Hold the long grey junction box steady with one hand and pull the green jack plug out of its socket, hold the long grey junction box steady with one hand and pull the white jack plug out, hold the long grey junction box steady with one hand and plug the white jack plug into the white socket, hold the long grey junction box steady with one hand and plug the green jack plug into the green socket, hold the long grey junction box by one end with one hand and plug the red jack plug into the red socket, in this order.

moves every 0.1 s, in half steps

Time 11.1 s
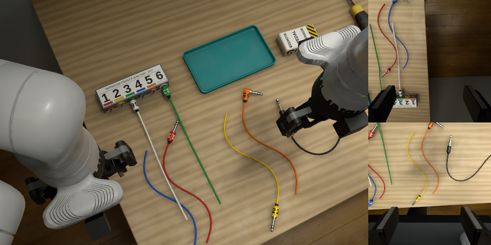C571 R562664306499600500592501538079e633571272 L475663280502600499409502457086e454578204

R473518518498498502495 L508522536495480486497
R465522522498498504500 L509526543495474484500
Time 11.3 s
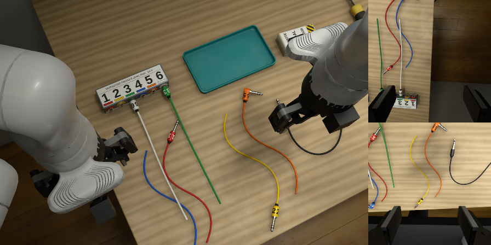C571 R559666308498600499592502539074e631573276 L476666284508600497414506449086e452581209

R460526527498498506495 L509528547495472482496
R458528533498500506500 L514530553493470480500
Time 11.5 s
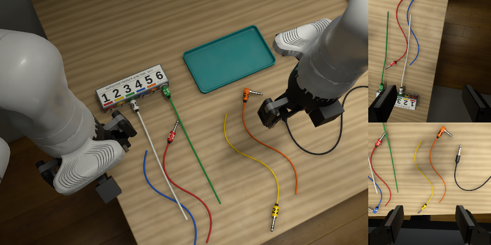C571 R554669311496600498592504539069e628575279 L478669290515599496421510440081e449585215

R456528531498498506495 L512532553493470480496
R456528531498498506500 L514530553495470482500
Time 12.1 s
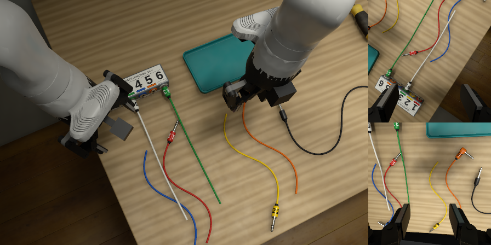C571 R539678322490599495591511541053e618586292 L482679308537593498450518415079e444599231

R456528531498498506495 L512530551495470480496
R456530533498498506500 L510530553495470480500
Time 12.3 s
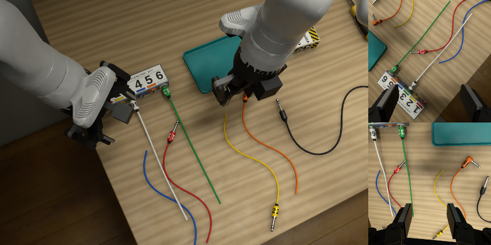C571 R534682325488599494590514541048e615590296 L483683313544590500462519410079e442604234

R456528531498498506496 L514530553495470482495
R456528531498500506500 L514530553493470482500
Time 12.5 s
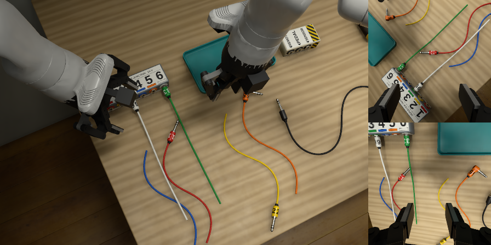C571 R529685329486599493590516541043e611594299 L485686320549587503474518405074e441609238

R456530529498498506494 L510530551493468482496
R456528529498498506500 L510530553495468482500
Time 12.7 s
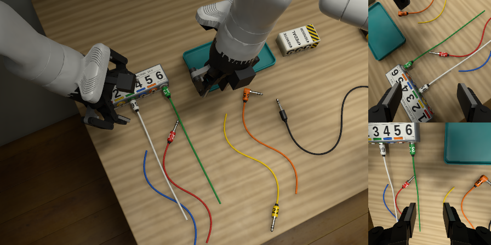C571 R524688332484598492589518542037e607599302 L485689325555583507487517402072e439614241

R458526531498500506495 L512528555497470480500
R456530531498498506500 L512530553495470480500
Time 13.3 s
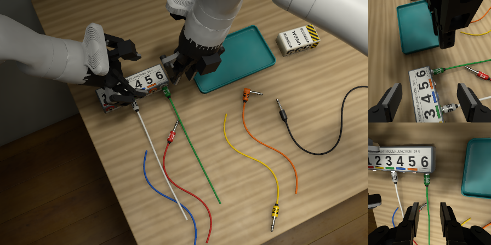C571 R510698342478597489587524543029e595617309 L489699343566572522524508403072e436627248

R473544512 L506542532495468480500
R478542502 L501546516495470484500
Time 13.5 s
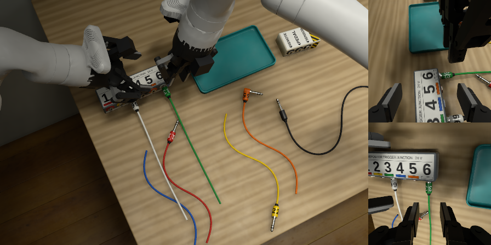C571 R507703343478597488587525543029e593622311 L490705346568567528536503407072e434631248

R488534497500500502497 L498540506497476486500
R496520500 L498526500499484492500
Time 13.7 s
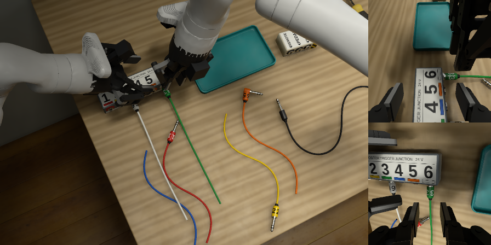C571 R506706342477597488586526543029e591624311 L490709347569565533543500410069e431633246

R500508502 L498512498500494496500
hold
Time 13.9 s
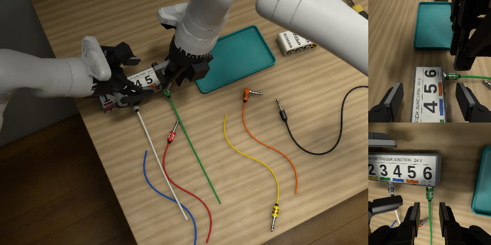C571 R506707342477597488586526543026e592624311 L490709347569564534544500410069e429634245

hold
hold
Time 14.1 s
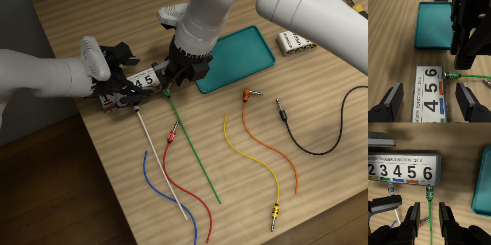C571 R506707342477597488586526543026e592624311 L490709347569564534544500410069e429634245

hold
R498502500 L502502500500500500497
R494520496 L502516500
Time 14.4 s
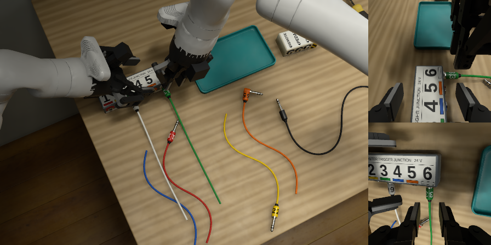C571 R506707342477597488586526543026e592624311 L490709347569564534544500410069e429634245

R490542495500502500496 L502534500
R489554493 L500542500
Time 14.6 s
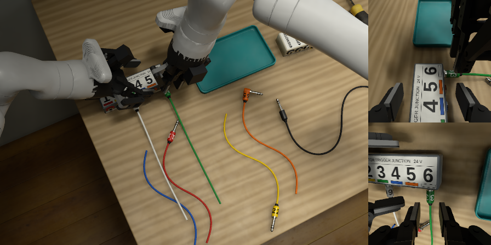C571 R505711342477597488587526542026e591625312 L490713346569564534544500410069e429636245

R492544497 L500536500500500500497
R494522498502500500500 L500520500
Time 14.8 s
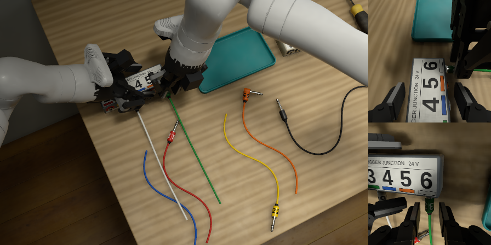C571 R504717341477597488587526542026e590627312 L490717347569564534544500410066e428638246

hold
hold
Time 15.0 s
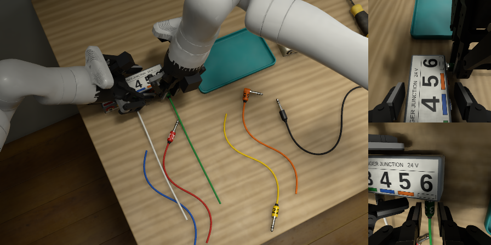C571 R504717341477597489587526542022e590628312 L490718346569564534544500410066e428639246

R500500500500500500478 L498498500500500502460
L498500500500500500460
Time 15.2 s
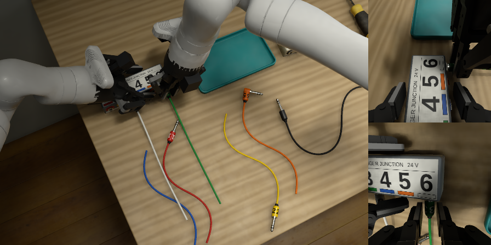C571 R504717341477597489587526542014e590628312 L490718346569564534544500410058e428639246

L500498502500500500460
L500500500500500500490
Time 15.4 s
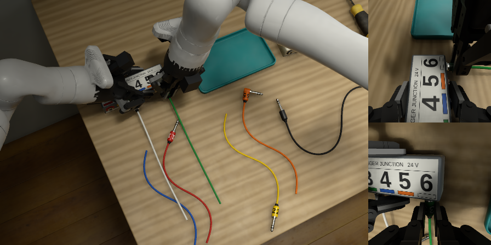C571 R504717341477597489587526542011e590628312 L490718347569564534544500410053e428639246

L502500500500500500490
L500500500500500500490
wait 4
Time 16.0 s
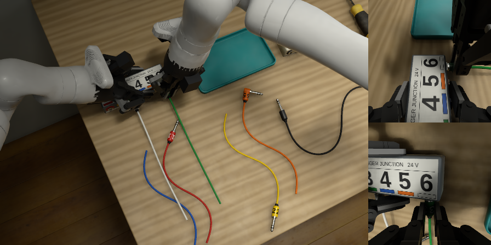C571 R504717341477597489587526542011e590628312 L490718347569564534544500410053e428639246

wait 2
R504500494498500500500 L498500504500498500500
R507500485 L497500508500496500500
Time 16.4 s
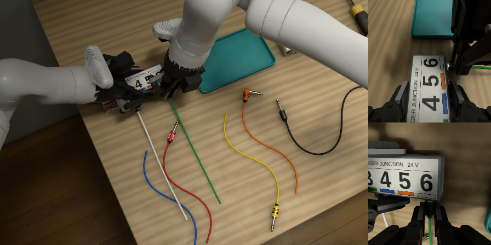C571 R504717341477597489587526542011e590627312 L490718346569564534544500410053e428639246

R510500477496500498500 L495500512
R510502467 L489500515500494500500
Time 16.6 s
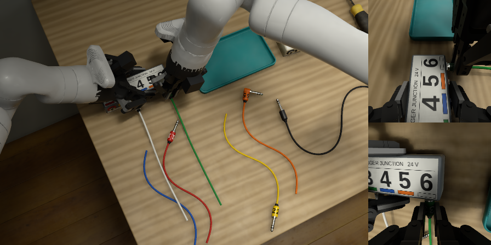C571 R505717340477597489587526541011e591626312 L491718347569564533543499410053e429639247

R509502461
R511502457498496498500 L487500511
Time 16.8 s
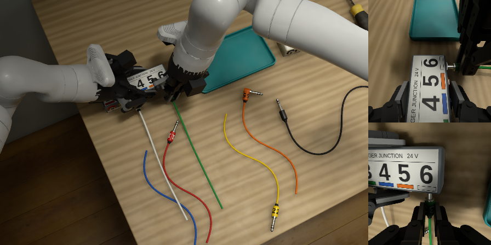C571 R506717338477597489588526541011e593623312 L491718347569564532543499410053e429639247

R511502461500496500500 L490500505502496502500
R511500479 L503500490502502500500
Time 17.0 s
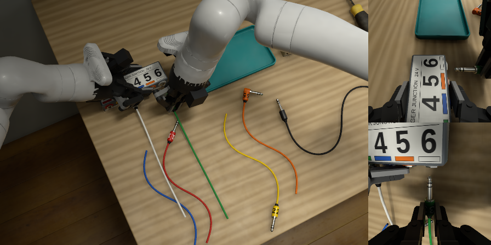C571 R507718333477597488587525543011e594620311 L489718348568564534545500411053e429639247

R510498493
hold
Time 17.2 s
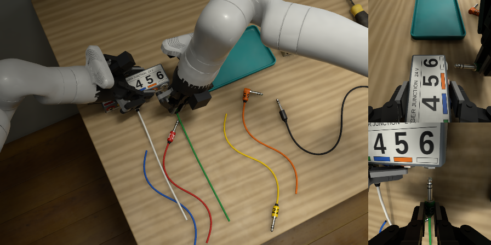C571 R508718332477597488587526542011e595618311 L490718347569564534544500410053e428639246

L498500500
hold
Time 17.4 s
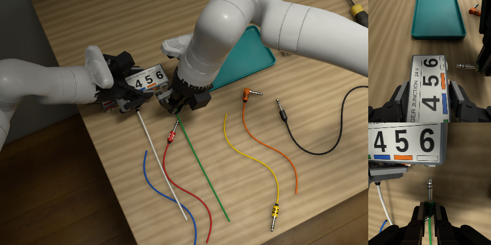C571 R508717332477597488587526543011e595618311 L490718347569564534544500410053e428639246

R502500502
R506502506502504494500
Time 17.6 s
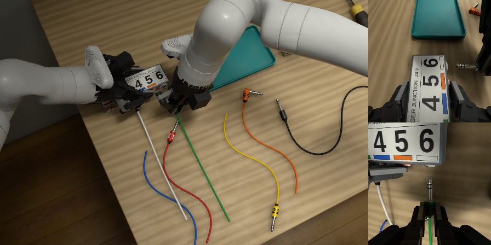C571 R508718332478597488587525542011e595618311 L490718347569564534544500410053e428639246

R513502509501508486500
R515502511501508480500
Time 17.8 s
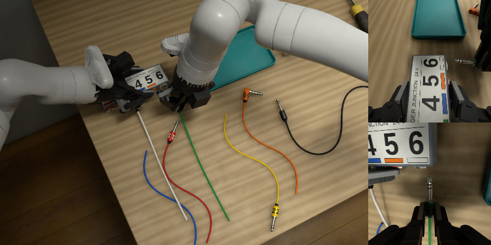C571 R510718333483598489590520539011e593619310 L490718347569564534544500410053e428639246

R519502513500510474500
R521504515500512474500
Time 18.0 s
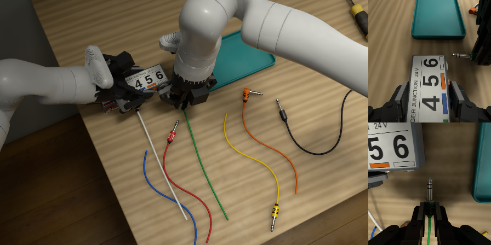C571 R512718335492599490593511535011e588623308 L490718347569564534544500410053e428639246

R519506513500510476500
R513514509501506482500
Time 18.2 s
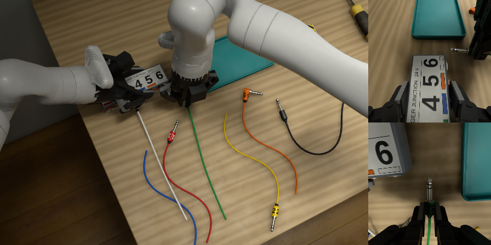C571 R514718336500600490595503532011e583628306 L490718347569564534544500410053e428639246

R506520504501504490513 L500500500500500500513
R502516500
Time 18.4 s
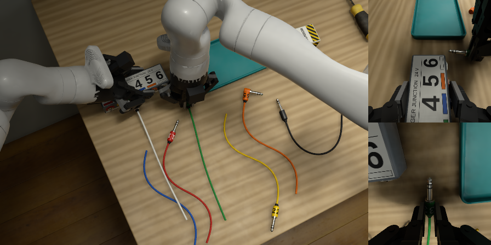C571 R515721337503600490595500531011e580631306 L490718347569564534544500410053e428639246

R500506502500500498500
R500500500
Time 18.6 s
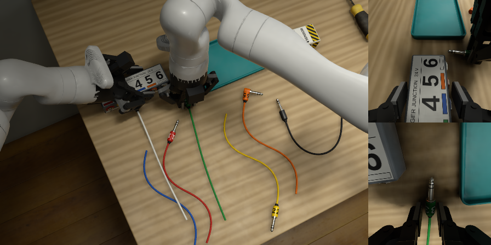C571 R514721337503599490595500531025e580632306 L490718347569564534544500410065e428639246

hold
hold
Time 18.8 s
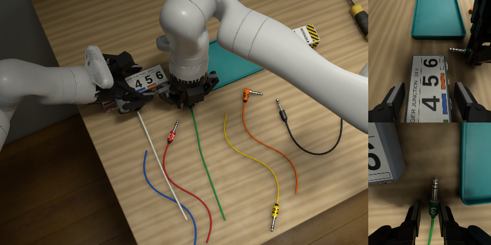C571 R515721337504599490595500531024e579633306 L490718347569564534544500410066e428639246

hold
hold
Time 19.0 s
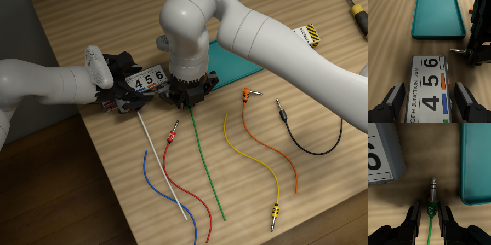C571 R515721337503599490595500531024e580633305 L490718347569564534544500410066e428639246

hold
hold
hold
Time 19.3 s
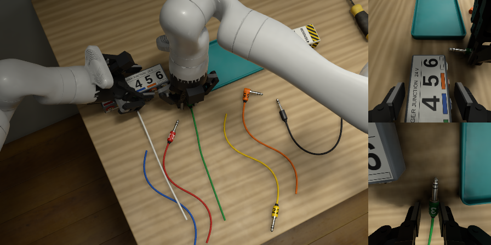C571 R515721337503599490595500531024e580633306 L490718347569564534544500410066e428639246

R500466500 L494474496
R494434500500500502500 L483454491
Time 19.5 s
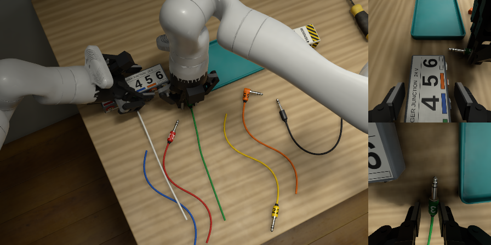C571 R515719337504599490595499531024e579632305 L489717346569564534544500410066e428638246

R466426498501496512500 L452460479
R439452492497492520500 L432494467
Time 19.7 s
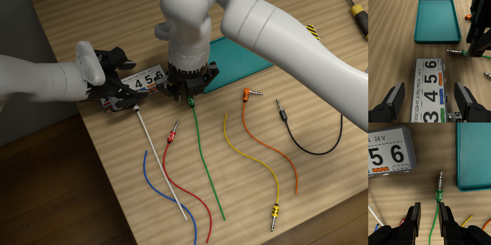C571 R511709337499600491595504532024e579630304 L485711344569564534544501410066e427634243

R417480488498488528500 L423512465
R407492492498488532500 L442518472
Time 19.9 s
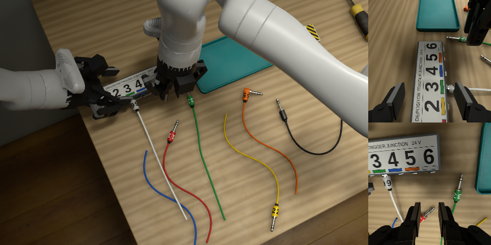C571 R503707335489599489592514536024e578631303 L476712340568564534544501410066e422635238

R419500493498490528500 L471530484
R440504496500492522500 L488534495500502500500
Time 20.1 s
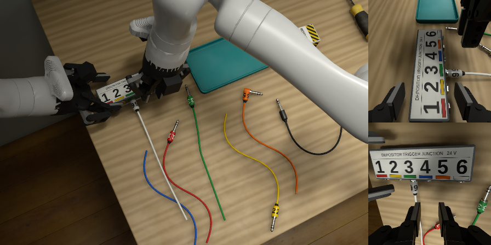C571 R494707335480597488589523540024e577634303 L472715338569564534544501410066e420637237

R464500498501496514500 L502524498
R488504499500498506500
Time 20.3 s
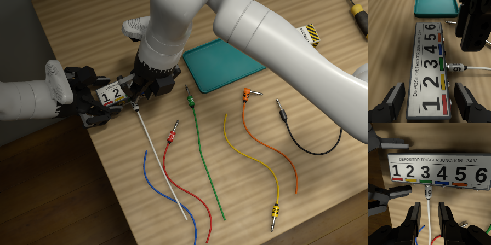C571 R489706334475596488587528542024e577634303 L472718338569564534543500410066e420639238

hold
L500500500
